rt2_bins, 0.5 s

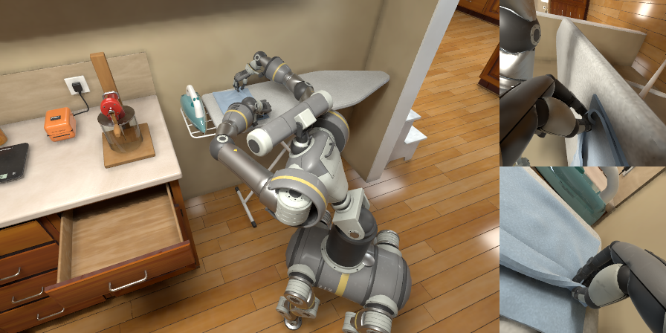R 773 -552 903, 12 -2 -99, 81 57 9, 2, tips 12 33 104, 18 47 106, 3 47 106, -11 40 102, -23 42 92. L 575 -390 902, 39 -48 -78, 70 71 -9, 0, tips 8 -35 104, 13 -49 105, 6 -37 54, -8 -36 48, -18 -35 44. Camera 137 764 1768, 28 -65 -71, -92 -40 0

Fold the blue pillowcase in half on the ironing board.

0 128 128 128 128 128 128 146 127 97 134 128 154 132 127 147 130 127 151 129 128 149 128 127 129 128 128 128 128 181 127 156 130 126 106 130 128 128 133 128 129 132 129 130 133
